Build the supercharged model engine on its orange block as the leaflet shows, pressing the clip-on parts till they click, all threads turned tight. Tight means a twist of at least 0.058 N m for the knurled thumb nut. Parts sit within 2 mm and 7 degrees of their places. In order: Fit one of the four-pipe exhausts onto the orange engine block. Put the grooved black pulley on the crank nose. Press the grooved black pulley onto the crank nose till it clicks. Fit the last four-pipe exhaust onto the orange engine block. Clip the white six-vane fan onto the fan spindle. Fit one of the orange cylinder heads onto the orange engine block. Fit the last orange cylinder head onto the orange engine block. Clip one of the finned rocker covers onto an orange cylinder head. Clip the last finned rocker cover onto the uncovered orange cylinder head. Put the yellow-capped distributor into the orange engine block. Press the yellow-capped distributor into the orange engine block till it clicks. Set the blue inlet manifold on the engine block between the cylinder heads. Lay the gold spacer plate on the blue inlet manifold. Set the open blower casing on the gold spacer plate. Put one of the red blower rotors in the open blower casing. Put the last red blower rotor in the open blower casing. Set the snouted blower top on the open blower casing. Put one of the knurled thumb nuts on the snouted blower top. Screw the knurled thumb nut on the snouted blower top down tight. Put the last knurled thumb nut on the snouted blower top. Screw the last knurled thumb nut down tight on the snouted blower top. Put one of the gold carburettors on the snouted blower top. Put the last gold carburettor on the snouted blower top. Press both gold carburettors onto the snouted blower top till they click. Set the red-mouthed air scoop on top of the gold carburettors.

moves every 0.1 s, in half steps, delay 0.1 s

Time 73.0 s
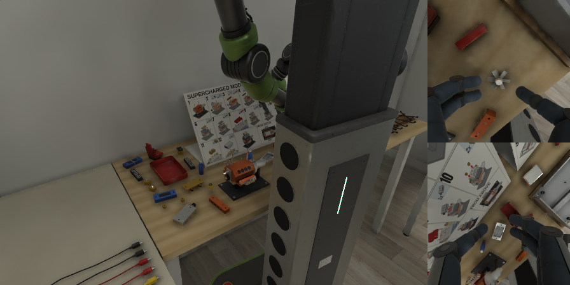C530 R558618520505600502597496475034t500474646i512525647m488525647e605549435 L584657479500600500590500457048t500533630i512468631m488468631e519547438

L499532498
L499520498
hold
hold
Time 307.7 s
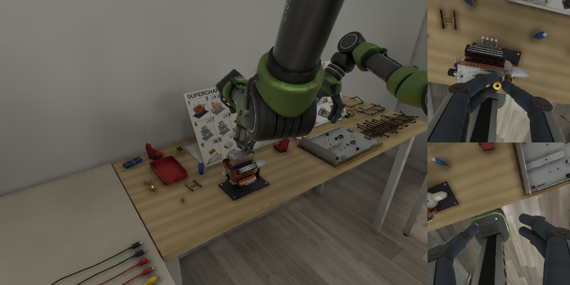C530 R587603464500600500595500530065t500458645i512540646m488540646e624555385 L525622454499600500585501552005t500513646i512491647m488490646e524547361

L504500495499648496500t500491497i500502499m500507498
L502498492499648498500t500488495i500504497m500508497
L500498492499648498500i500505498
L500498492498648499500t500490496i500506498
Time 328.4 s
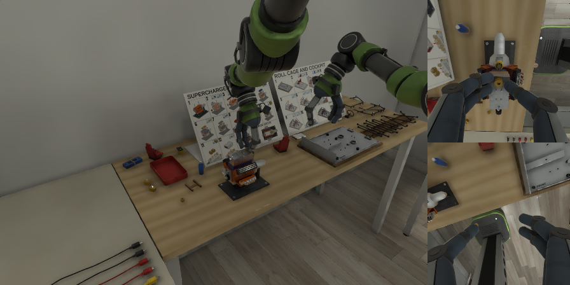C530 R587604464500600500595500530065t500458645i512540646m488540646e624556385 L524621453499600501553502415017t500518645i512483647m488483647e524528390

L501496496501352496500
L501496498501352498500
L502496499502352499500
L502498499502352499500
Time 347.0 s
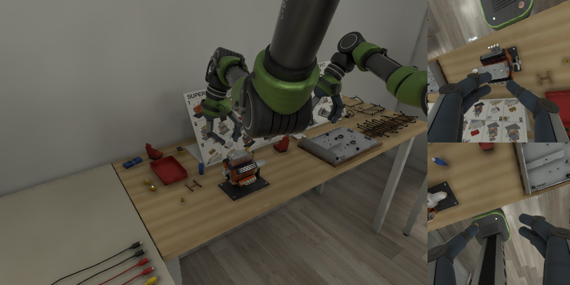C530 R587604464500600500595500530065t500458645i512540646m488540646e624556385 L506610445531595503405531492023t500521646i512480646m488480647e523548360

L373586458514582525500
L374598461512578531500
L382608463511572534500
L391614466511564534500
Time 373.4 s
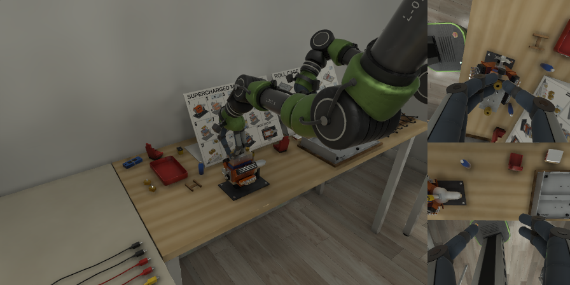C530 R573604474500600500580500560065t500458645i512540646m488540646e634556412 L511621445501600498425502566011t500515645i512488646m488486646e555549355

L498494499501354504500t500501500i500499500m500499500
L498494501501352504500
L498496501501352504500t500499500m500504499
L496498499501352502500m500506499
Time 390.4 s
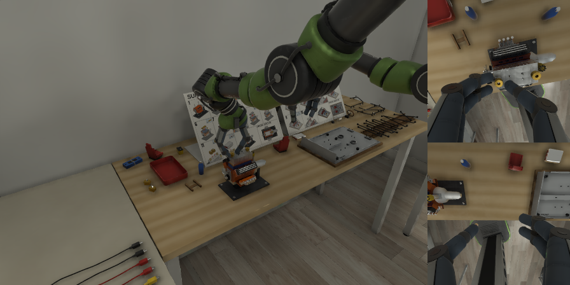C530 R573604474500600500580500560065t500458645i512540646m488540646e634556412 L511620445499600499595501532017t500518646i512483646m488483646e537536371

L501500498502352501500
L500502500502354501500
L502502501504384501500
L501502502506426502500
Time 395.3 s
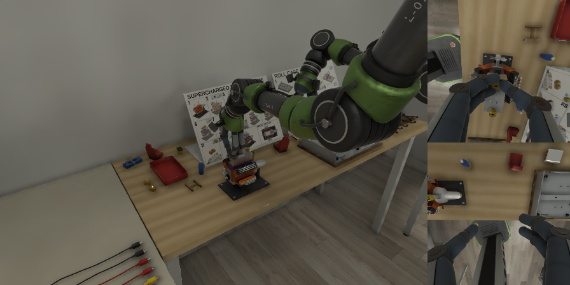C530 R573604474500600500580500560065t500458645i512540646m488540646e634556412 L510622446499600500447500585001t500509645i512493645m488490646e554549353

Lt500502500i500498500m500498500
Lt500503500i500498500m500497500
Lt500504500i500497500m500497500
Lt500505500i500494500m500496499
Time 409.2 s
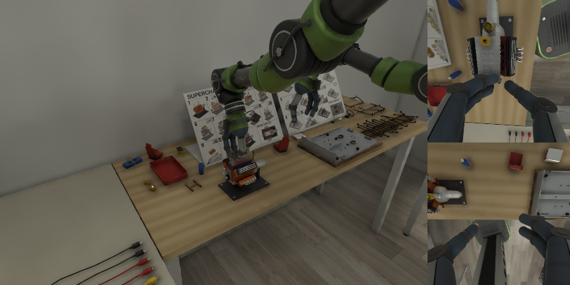C530 R573603473500600501580500560065t500458645i512540646m488540646e634556412 L513621442496600508549509413019t500518646i512489645m488474649e539528382

L499506502494376486500i500510498m500516498
L501500496495408488500i500525497m500524497
Li500525496m500520496
Li500514497
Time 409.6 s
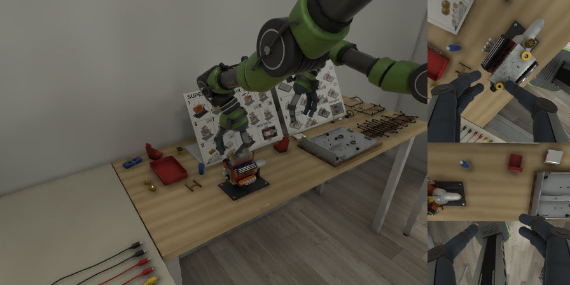C530 R573604475500600500580500560065t500458645i512540646m488540646e634556412 L511621446497600504592504460030t500518646i512469650m488473649e535528381

hold
hold
Li500502500m500501500
L501500498i500501500
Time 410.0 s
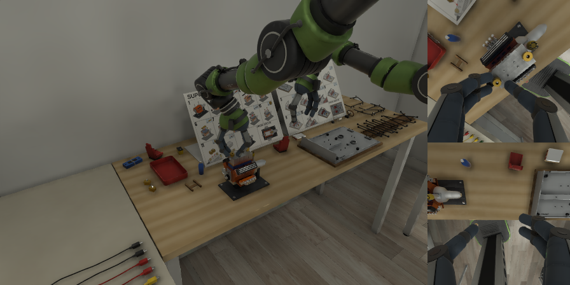C530 R573603474500600500580500560065t500458645i512540646m488540646e634556412 L512621445498600504595503469018t500518646i512482647m488483647e534528380

hold
L504500493t500495500i500505500m500505500
L504502493
L506504495t500495500i500505500m500505500
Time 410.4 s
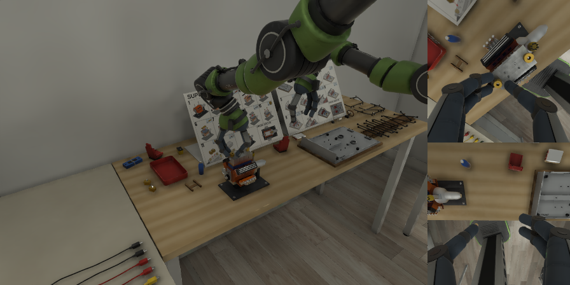C530 R573604474500600500580500560065t500458645i512540646m488540646e634556412 L512621445499600503595502469016t500517646i512484647m488484647e534528380

L503504497t500495500i500505500m500505500
L501502496503524503500t500495500i500501500m500505500
L500500494504566507500t500495500m500506500
L500500492507610512500t500500499m500506499
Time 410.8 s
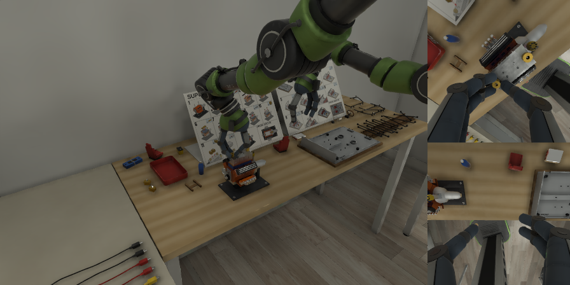C530 R573604474500600500580500560065t500458645i512540646m488540646e634555412 L512622445499600504595503467005t500511646i512488647m488489647e534528380

L498500491506636514500t500496498i500504498m500504498
L498500491500650513500t500491496i500509497m500507496
L498500493495654511500t500486494i500512495m500509495
L497500495491630510500
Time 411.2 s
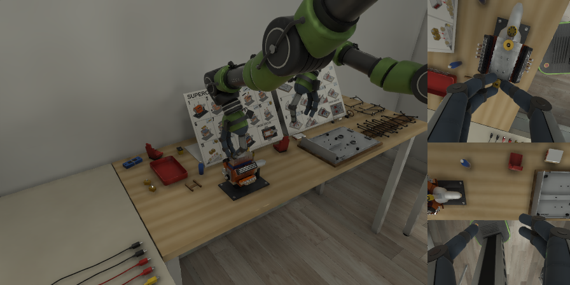C530 R573604474500600500580500560065t500458645i512540646m488540646e634556412 L512622444496599509558510419002t500510645i512489646m488493646e538527383

L499498498492588506500m500507497
hold
hold
hold
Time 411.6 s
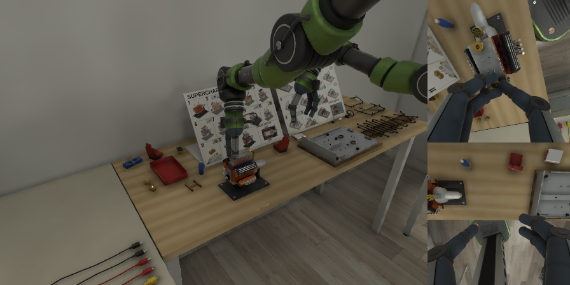C530 R573604474500600500580500560065t500458645i512540646m488540646e634556412 L511622444497600507506508400000t500507644i512491646m488500643e541526385

hold
L501498498
hold
hold
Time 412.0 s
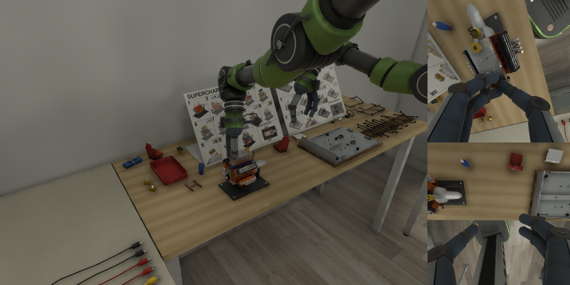C530 R573604474500600500580500560065t500458645i512540646m488540646e634556412 L511622444497600507503507400000t500507644i512491646m488500643e541526386

hold
L500498500499514502500
L498498499499526502500
L498498499499528502500
hold
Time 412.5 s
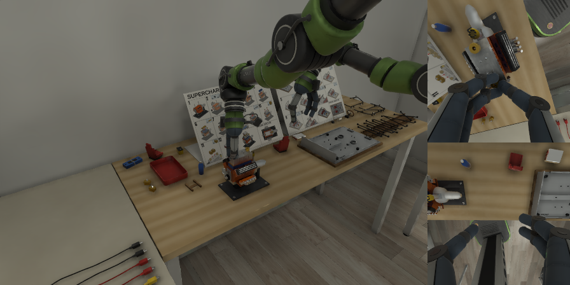C530 R573604474500600500580500560065t500458645i512540646m488540646e634556412 L511622444497600507498507400000t500507644i512491646m488500643e542527385

L500498500
hold
hold
Li500509497
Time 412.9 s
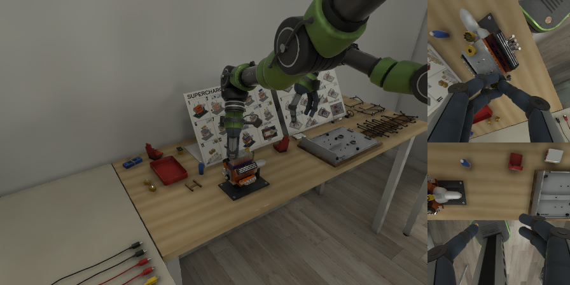C530 R573604474500600500580500560065t500458645i512540646m488540646e634556412 L511622444497600507490506401000t500507644i512491646m488501643e543527385

Lt500496497i500503498m500494501
Lt500508500i500493500m500484503
Lt500516502i500487501m500479504
Lt500517502i500487501m500476505
Lt500511501i500489501m500473506
Lt500504500i500491500m500477504
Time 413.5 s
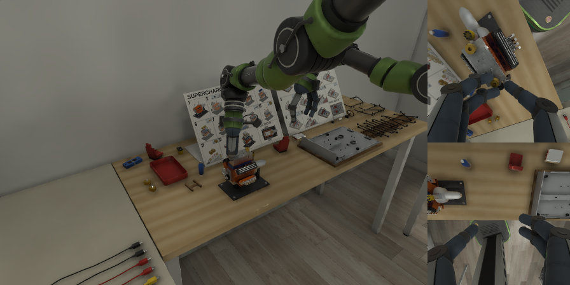C530 R573603474500600500580500560065t500458645i512540646m488540646e634556412 L511622444497600507490506401017t500520645i512482646m488490643e543527385

Li500491501m500494501
Li500490502m500503500
hold
L501496498i500490503m500504499
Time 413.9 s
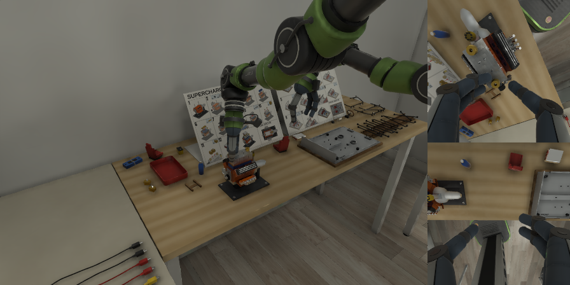C530 R573604474500600500580500560065t500458645i512540646m488540646e634556412 L511622444497600507490507401031t500524645i512480645m488473647e543527385

L501482498i500489503
L497464497502498501500i500489503
L476456483504488501500i500490503
L450460464508476500500i500503500
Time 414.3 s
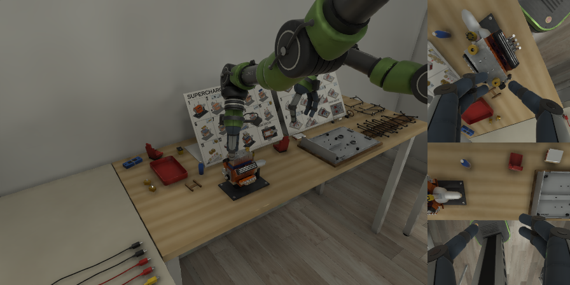C530 R573604474500600500580500560065t500458645i512540646m488540646e634556412 L511620444497600507490507401033t500524645i512472647m488477646e543529383

L420484431509460496500i500507499
L397508403512446495500
L387528381510434495500
L388538369510428495500
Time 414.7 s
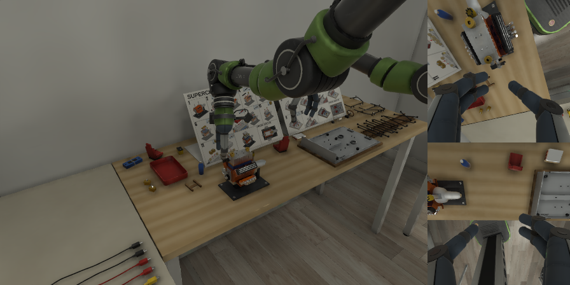C530 R573604474500600500580500560065t500458645i512540646m488540646e634556412 L501616437496599511507511401031t500524645i512475647m488477646e540535374

L397540359508426494500
L406542352507424496500
L416540346507424496500
L426540341508422494500
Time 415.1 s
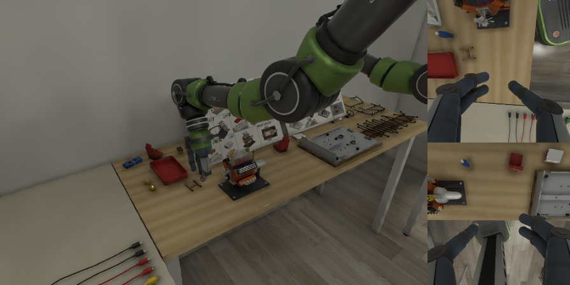C530 R573604474500600500580500560065t500458645i512540646m488540646e634556412 L484622416495599514544515412031t500524645i512476647m488477646e534540361

L438542336506420493500
L449542333507418492500
L460544330505418491500
L473544329505416489500
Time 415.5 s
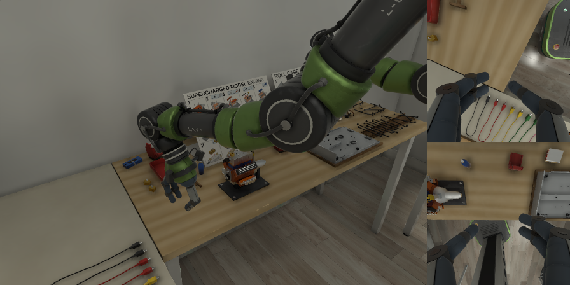C530 R573604474500600500580500560065t500458645i512540646m488540646e634556412 L473629392492599515577516438031t500524645i512476647m488477646e532545347

L487548330503414488500
L502550330504412487500
L517554336505412485500
L529552346505416485500
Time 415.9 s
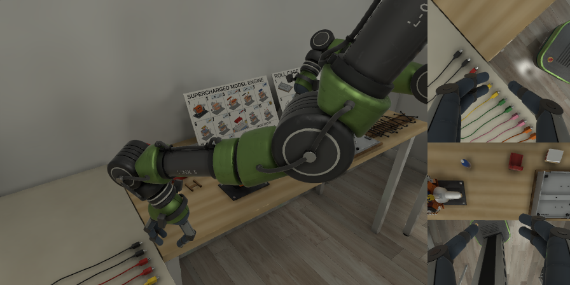C530 R573604474500600500580500560065t500458645i512540646m488540646e634556412 L469636366492599514597511479031t500524645i512476647m488477646e533548334

L536548365503422484500
L535538389502434486500
L526524426501454490500
hold
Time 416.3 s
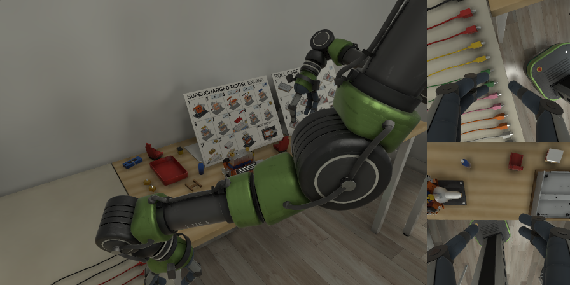C530 R573603474500600500580500560065t500458645i512540646m488540646e634556412 L474644344495599513598503522031t500524645i512476647m488477646e537551325

L509504484
hold
hold
hold
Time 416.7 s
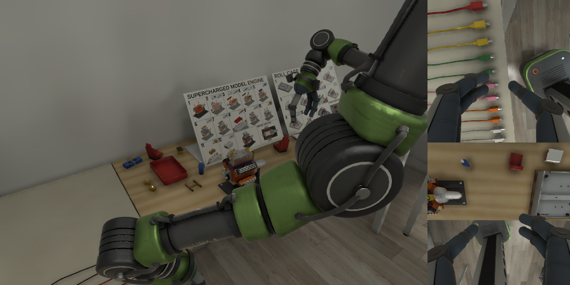C530 R573604474500600500580500560065t500458645i512540646m488540646e634556412 L475646339496599513595500532031t500524645i512476647m488477646e538551323

hold
hold
L502498501
L501498502
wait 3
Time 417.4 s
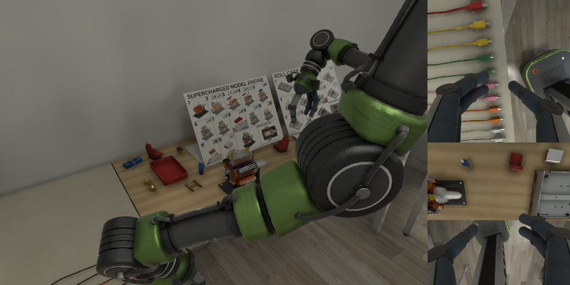C530 R573603474500600500580500560065t500458645i512540646m488540646e634556412 L475645339496599513595500532031t500524645i512476647m488477646e538551323

hold
B502500499
B508499495
B516498489
B525497483
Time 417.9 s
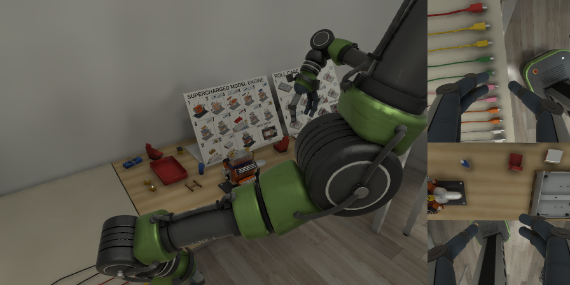C530 R573603475500600500580500560065t500458645i512540646m488540646e633556413 L475645340496599513595500532031t500524645i512476647m488477646e537551324

L498502506500500500500 B534497477
B542496472
L499502504 B548494468
B552493465
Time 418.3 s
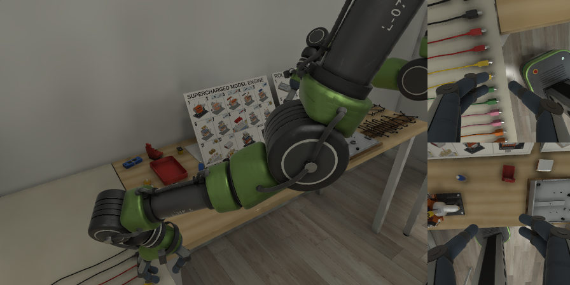C530 R572603486500600501584500555065t500458645i512540646m488540646e628556421 L465645359496599514597500526031t500524645i512476647m488477646e526551339

B556493462
B558493460
B559492460
B559492460
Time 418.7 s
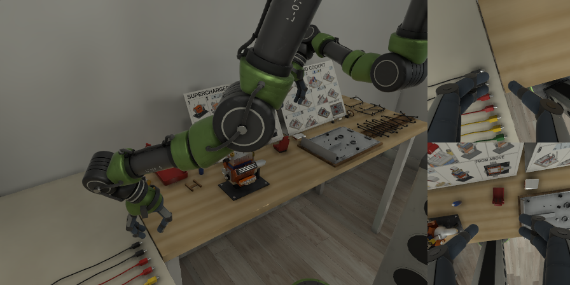C530 R570603508500600500589499546065t500458645i512540646m488540646e619556437 L451646392498599514599500515031t500524645i512476647m488477646e510551365

B557493462
B554494464
B549494467
B544495470
